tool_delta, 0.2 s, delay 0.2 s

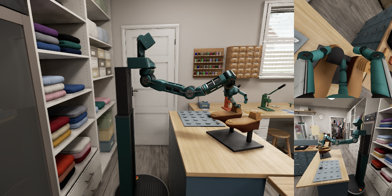R 648 280 1039, 56 82 -5, 14 -15 -98, 50, tips 0 -44 152, 34 20 152, -15 9 153. Base. Camera 1433, 0 21 98, 100 2 0

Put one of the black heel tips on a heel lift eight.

R500500500500500500510t500487499i491495500m491505499
